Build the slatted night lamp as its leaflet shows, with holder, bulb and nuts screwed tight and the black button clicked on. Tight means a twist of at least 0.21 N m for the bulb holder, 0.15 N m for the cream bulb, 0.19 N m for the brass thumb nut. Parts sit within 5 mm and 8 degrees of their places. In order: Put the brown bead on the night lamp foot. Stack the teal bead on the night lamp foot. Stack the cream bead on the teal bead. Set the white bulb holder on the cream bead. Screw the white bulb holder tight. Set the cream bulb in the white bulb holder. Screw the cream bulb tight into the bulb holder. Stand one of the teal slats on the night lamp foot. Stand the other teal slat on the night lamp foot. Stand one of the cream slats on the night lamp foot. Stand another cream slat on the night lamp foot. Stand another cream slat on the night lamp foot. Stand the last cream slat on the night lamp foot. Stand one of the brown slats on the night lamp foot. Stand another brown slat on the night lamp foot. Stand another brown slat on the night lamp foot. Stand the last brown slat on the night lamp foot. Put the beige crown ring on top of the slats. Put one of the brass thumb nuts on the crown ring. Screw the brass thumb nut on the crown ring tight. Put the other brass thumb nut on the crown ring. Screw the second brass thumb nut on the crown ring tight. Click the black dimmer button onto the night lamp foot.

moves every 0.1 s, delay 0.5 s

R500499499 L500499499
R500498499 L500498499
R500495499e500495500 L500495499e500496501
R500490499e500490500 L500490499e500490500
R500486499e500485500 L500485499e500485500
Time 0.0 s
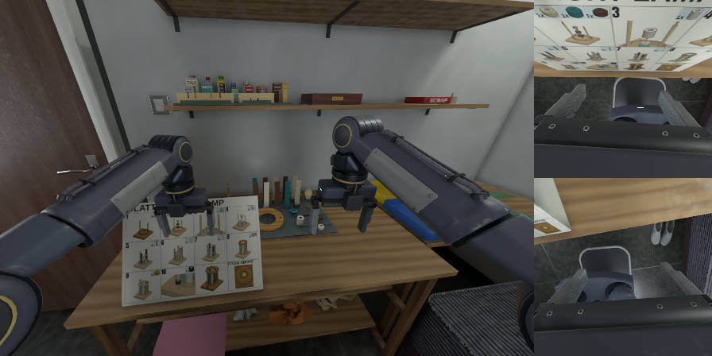C524 R542573340500600500600500505110e571543273 L446583349500600500600500505110e428544275

R500482499e500482500 L500482499e500482500
R500477499e500479501 L500477499e500479501
R500473499e499478502 L500474499e501478501
R500473499e499478502 L500474499e501478502
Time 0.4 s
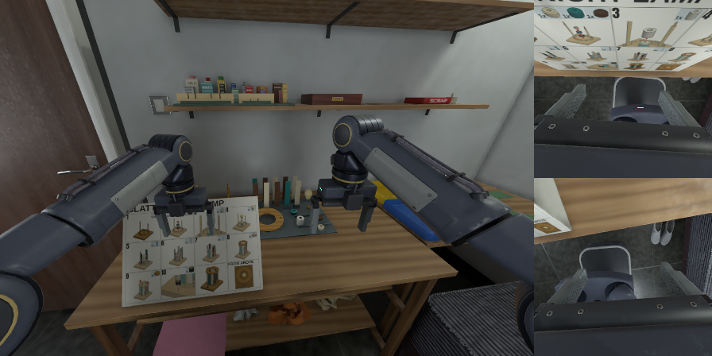C524 R542573340500600500600500505110e570543273 L446583349500600500600500505110e428545276

R500474499e499478501 L500474499e501478501
R500478499e500479501 L500477499e500479501
R500479499e500479500 L500479499e500480501
R500478499e500479500 L500478499e500479501
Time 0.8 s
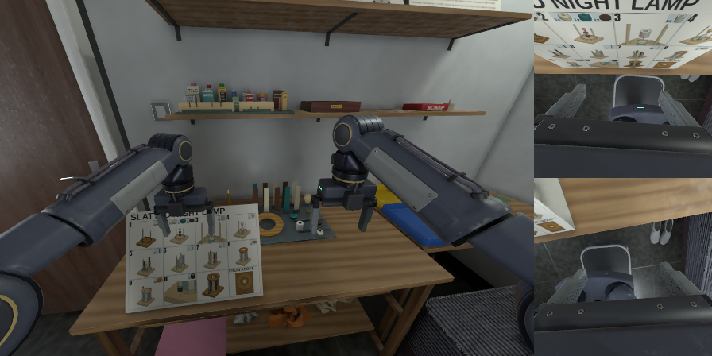C524 R542572340500600500600500505110e570543274 L446582349500600500600500505110e428544276

R500477498e500479500 L500477499e501479500
R500478499e500479500 L500478499e500478500
R500479499e500479500 L500479499e500479500
R500479499e500479500 L500479499e500479500
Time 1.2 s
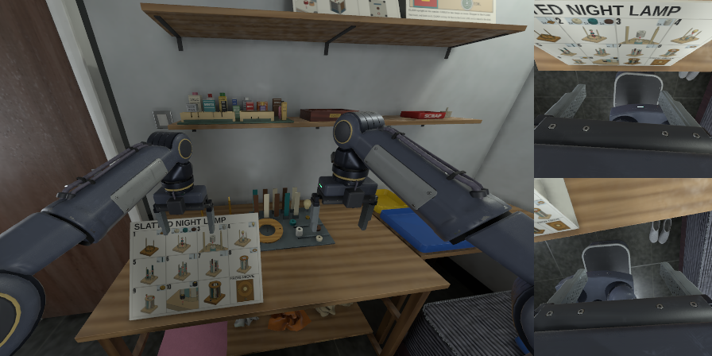C524 R542571340500600500600500505110e570543274 L446582349500600500600500505110e428544276

R500479499e500479500 L500479499e500479500
R500478499e500479500 L500478498e500479500
R500479499e500478500 L500478499e500479500
R500478498e500478500 L500478499e500479500
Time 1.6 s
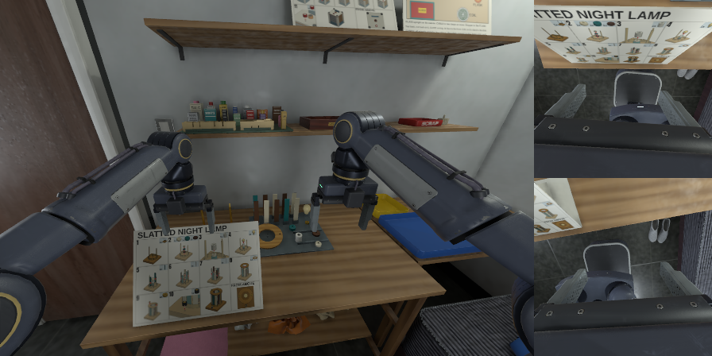C524 R542571340500600500600500505110e570543274 L446582349500600500600500505110e428544276

R500478498e500479500 L500478499e500479501
R500477499e500479501 L500477499e500479501
R500479499e500479501 L500479499e500479500
R500478499e500479501 L500478499e500478500
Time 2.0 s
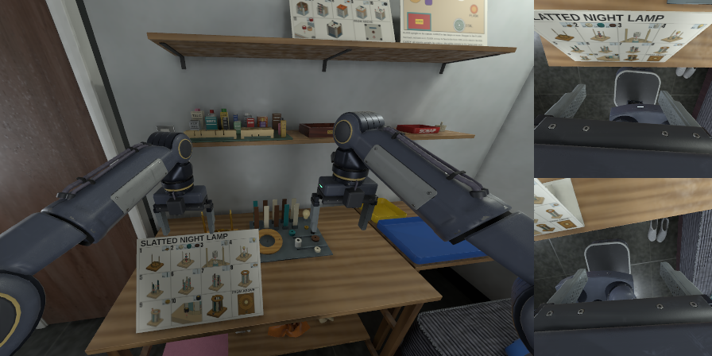C524 R542571340500600500600500505110e570544274 L446582349500600500600500505110e428545276

R500477499e500478501 L500477498e500478500
R500478499e500479500 L500478498e500479500
R500479499e500479500 L500479499e500479500
R500479498e500479500 L500479499e500479501
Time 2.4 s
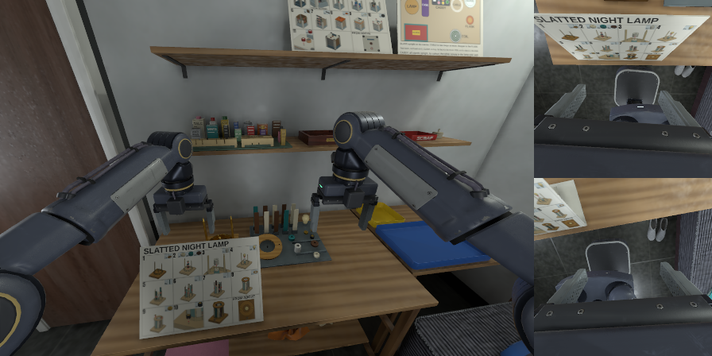C524 R542571340500600500600500505110e570543274 L446582349500600500600500505110e428544276

R500479498e500478500 L500479499e500478500
R500482499e500478499 L500482499e500479499
R500487499e501481499 L500487499e499481499
R500492499e501489499 L500492499e499489500
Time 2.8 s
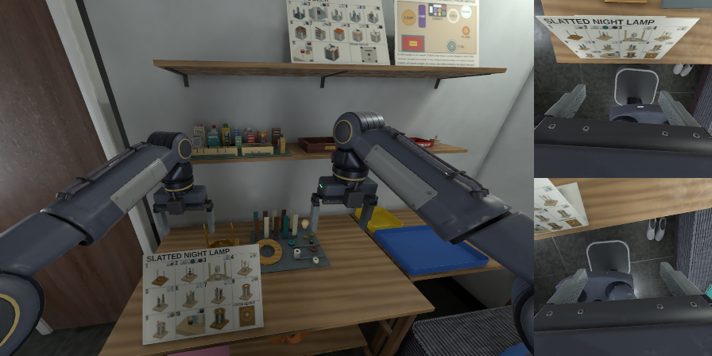C524 R542571340500600500600500505110e570543274 L446582349500600500600500505110e428544276

R500496499
hold
hold
hold
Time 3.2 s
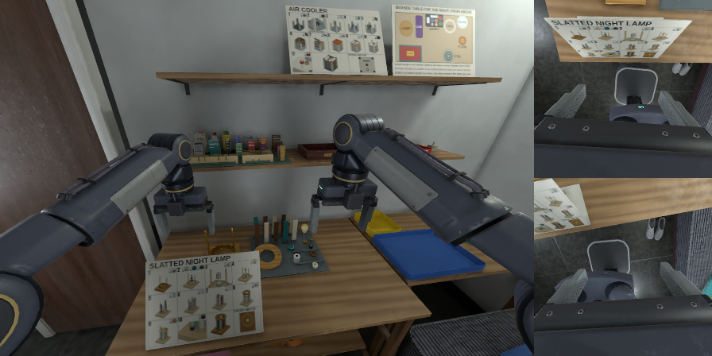C524 R542573340500600500600500505110e571543273 L446583349500600500600500505110e428544275

B501500501
B508500509
L500499499 B520500522
B534500537
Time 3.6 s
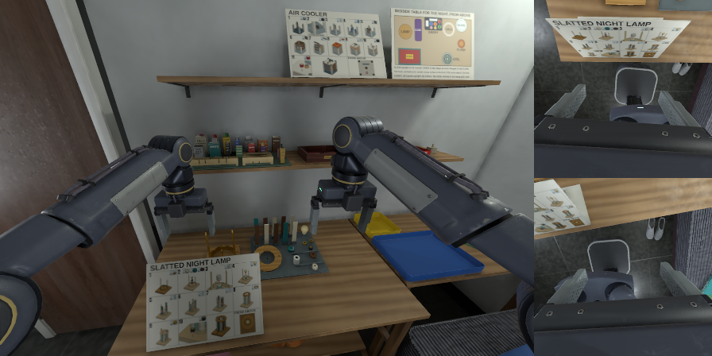C524 R542573340500600500600500505110e571543273 L446584349500600500600500505110e428544275

B546501550
B556501561
B560502566
B564502570
B561502567
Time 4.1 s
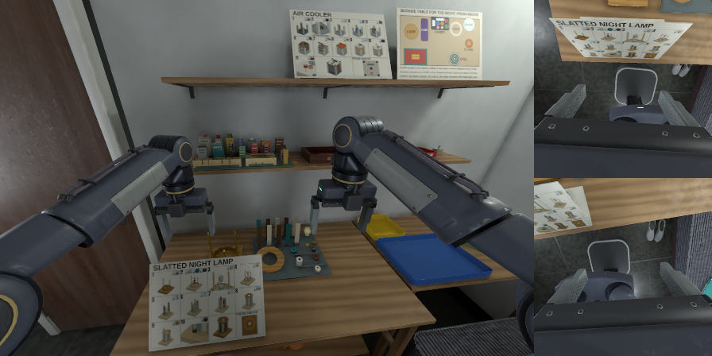C524 R542572341500600500600500505110e570543278 L446583350500600500600500505110e427544278

B559502565
B549502555
B540501544
B529500532
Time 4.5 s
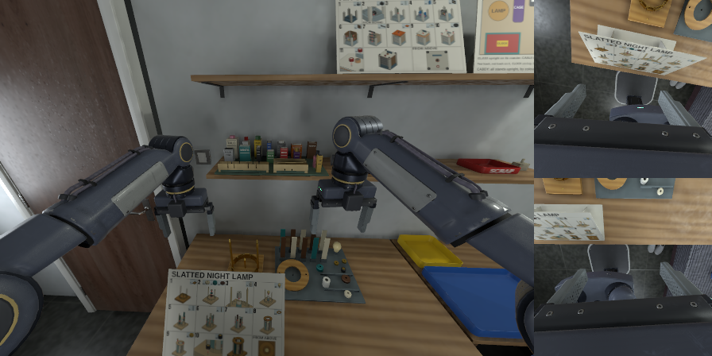C524 R542573340500600500600500505110e569543278 L446584349500600500600500505110e427544277

B515499516
hold
hold
hold
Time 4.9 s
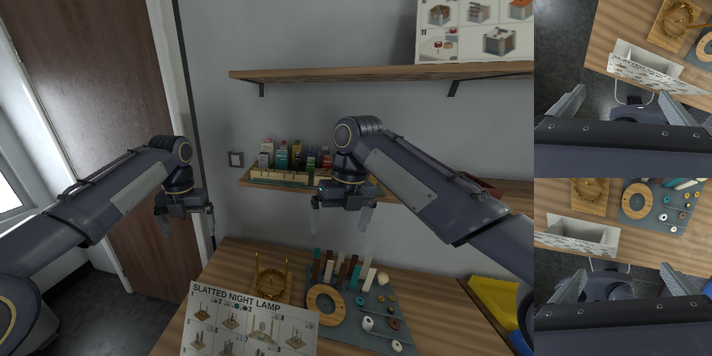C525 R542573340500600500600500505110e570543275 L446584349500600500600500505110e427544275

hold
hold
hold
hold
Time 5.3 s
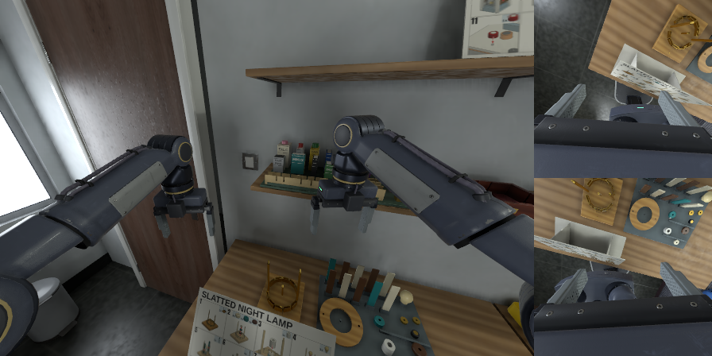C524 R542573340500600500600500505110e571543272 L446583348500600500600500505110e428544274

R515497495500501500460
R530497491500502500460 L500500499
R542502488500503500460
R545511488500502500500
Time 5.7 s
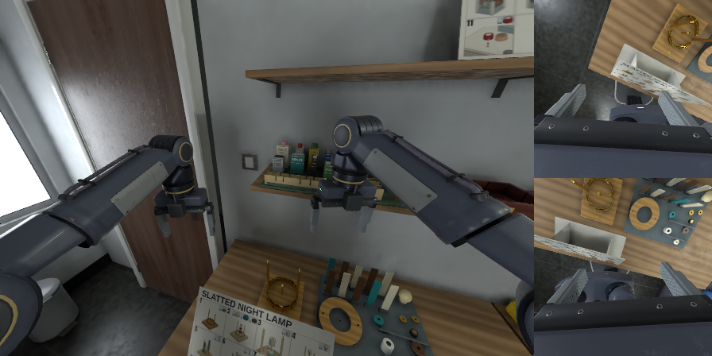C524 R542573340500600500600500505110e571543273 L446584349500600500600500505110e428544275

R544524490500503500500 L500499499
R537536493500503500460
R530544495500502499469
R525547497501502499500
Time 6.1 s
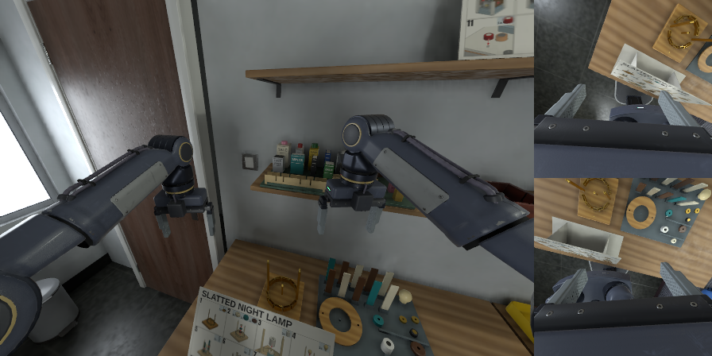C524 R550572338500600500600500503110e574543268 L446584349500600500600500505110e428544275

R525549497501503500500
R526549496500504500500
R525548496500503500500
R525548498501503499500
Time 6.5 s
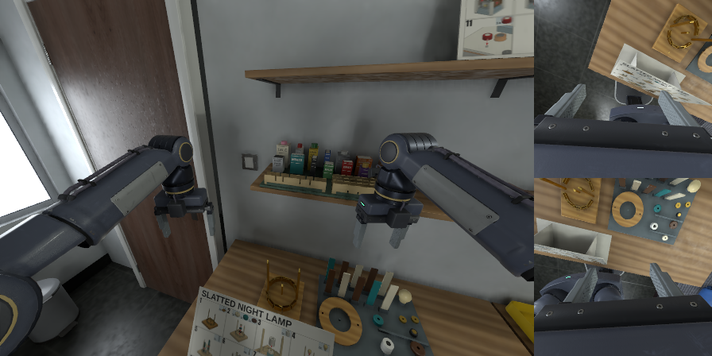C524 R568585335499600499600501499065e577543259 L446584349500600500600500505110e428544276

R527548500501503499500
R530546501500504500500
R533544502500504500500
R535541503501504500500
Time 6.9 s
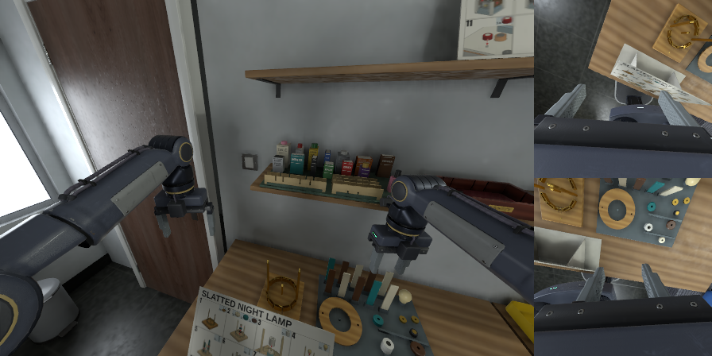C524 R578606334500600500600500495055e577543256 L446584349500600500600500505110e428544276

R538539504501504500500
R541537504500504499500
R542538503500504499500
R540538501501504500500
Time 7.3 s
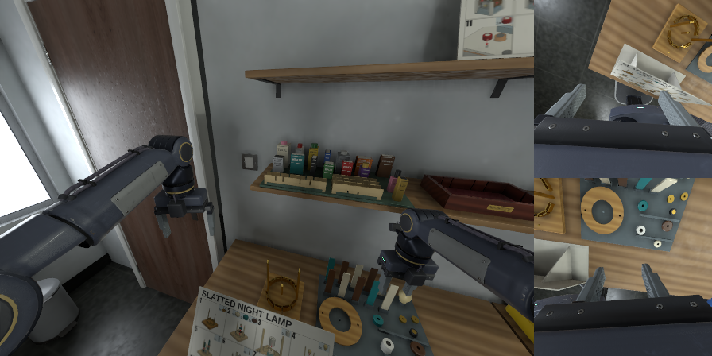C524 R591626335500600500600500490055e577543263 L446584349500600500600500505110e428544276

R537539498501504500500
R536541496500503499500
R533543495500503499500
R530545494
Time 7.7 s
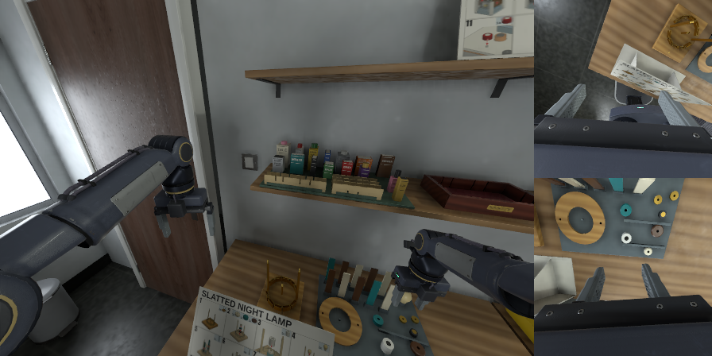C524 R607643336500600499599500484055e581547276 L446584349500600500600500505110e428544276

R525544494501502500500
R519542494
R511536496
R505528498
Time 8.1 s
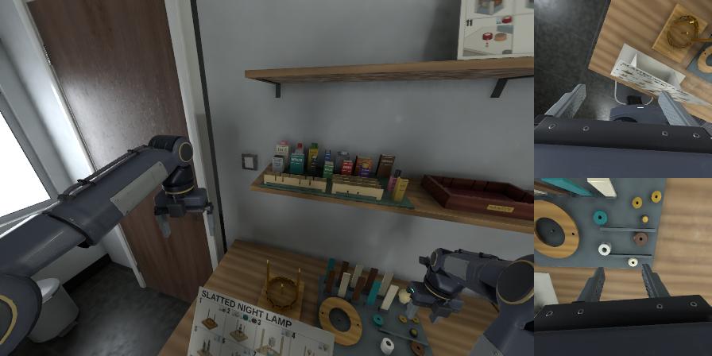C524 R623661336500600499598500479055e588555288 L446584349500600500600500505110e428544275

R501515499
hold
hold
hold
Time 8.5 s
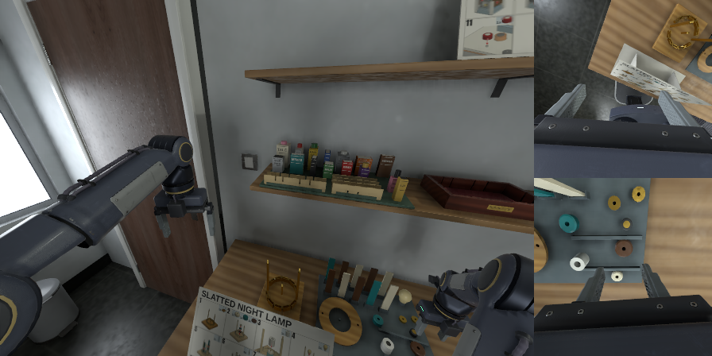C524 R633680333499600500597501477055e596566295 L446583349500600500600500505110e427544275

hold
hold
R498498499
hold
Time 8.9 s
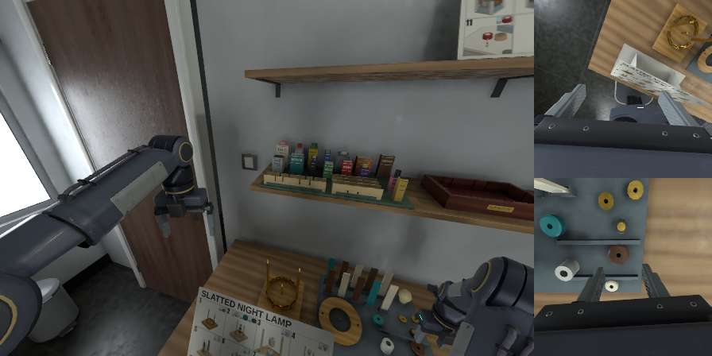C524 R634686333500600500597500477055e598568297 L446584349500600500600500505110e428544275

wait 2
R497494504
R495491508500499500500
R494497510
R494508509
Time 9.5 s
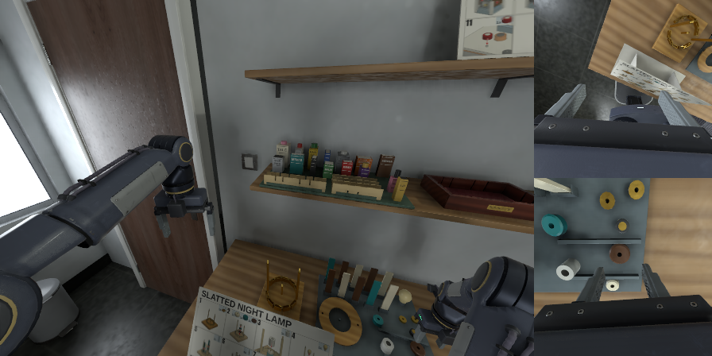C524 R634685333500600500597500477055e597568297 L446584349500600500600500505110e428544275

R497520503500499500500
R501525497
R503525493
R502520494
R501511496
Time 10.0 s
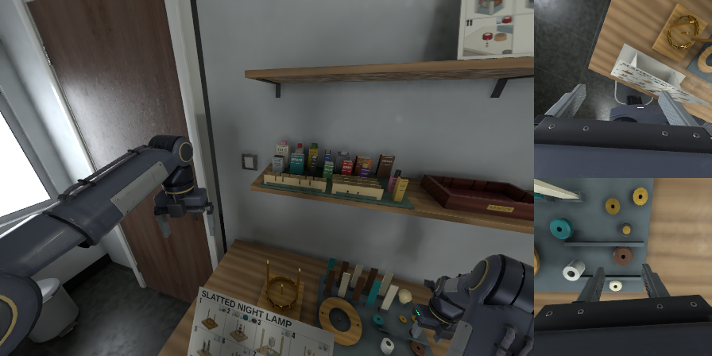C524 R632685337500600500598500478055e596568299 L446584349500600500600500505110e428544275

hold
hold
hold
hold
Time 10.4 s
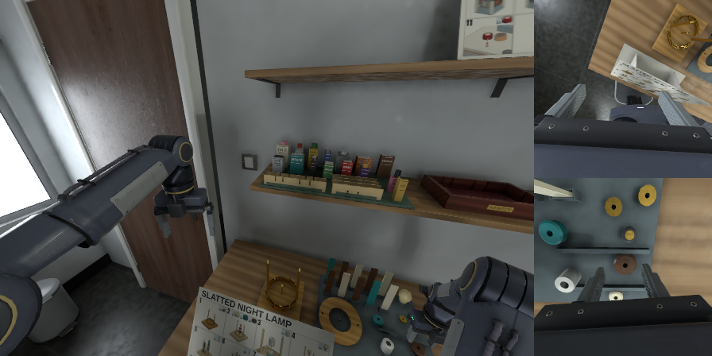C524 R632695336500600500598500479055e600574302 L446583349500600500600500505110e428544275

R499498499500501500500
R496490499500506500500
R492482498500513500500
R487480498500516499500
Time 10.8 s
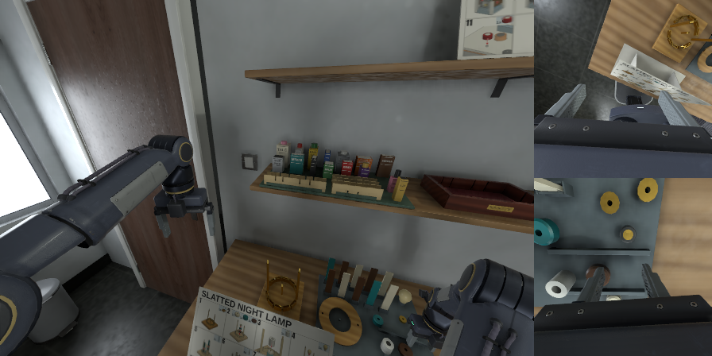C524 R632697335500600500598500479055e600575302 L446584349500600500600500505110e428544275

R484485497500517500500
R482491498500517500500
R482497497500517500500
R481505498500516500500
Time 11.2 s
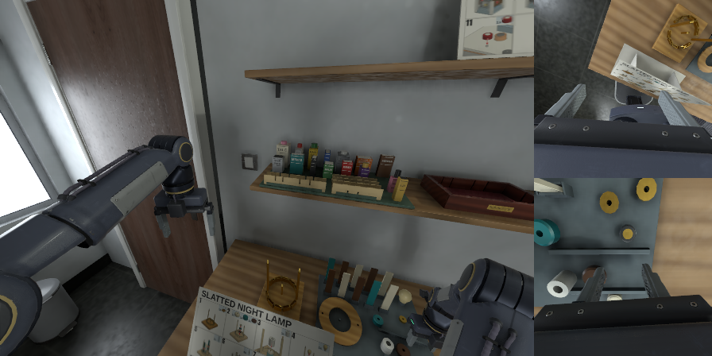C524 R632694335500600500596500473055e598572301 L446584349500600500600500505110e427544275

R483511497500516500500
R487517498500514500500
R492518499500511500500
R496512499500506500500
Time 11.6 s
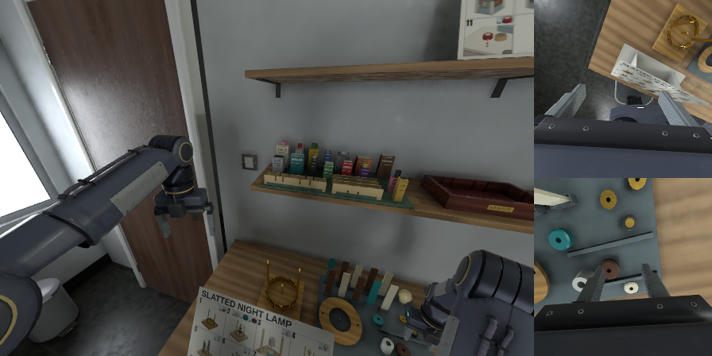C524 R625689335500600500586500450055e592567301 L446584349500600500600500505110e428544275

hold
R499499498
hold
R500500499
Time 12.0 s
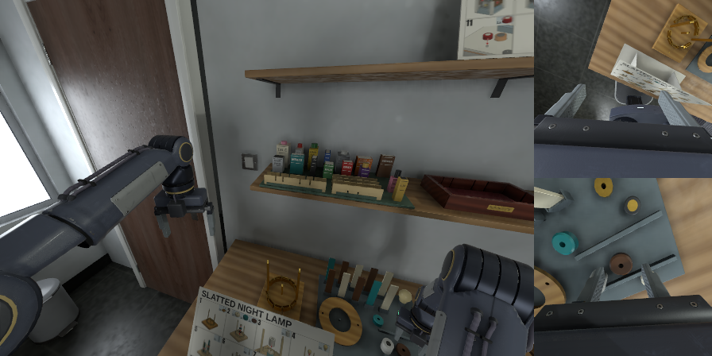C524 R619695334500600500574500432055e590570306 L446584349500600500600500505110e428544275

R500507499
R500513499
R499514499
R499510499500500500477
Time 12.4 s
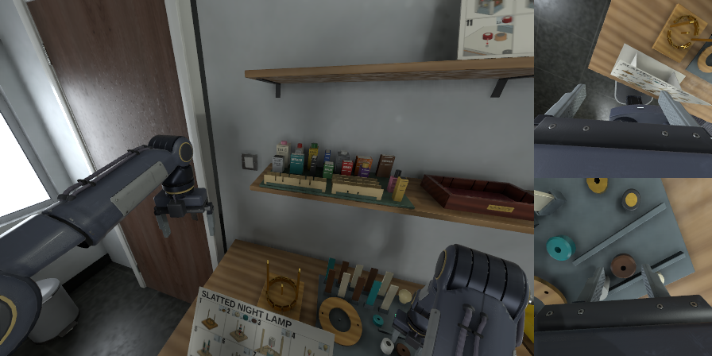C524 R618697334500600500571500430055e590570306 L446583349500600500600500505110e428544275

R499505499
R500501500
hold
hold
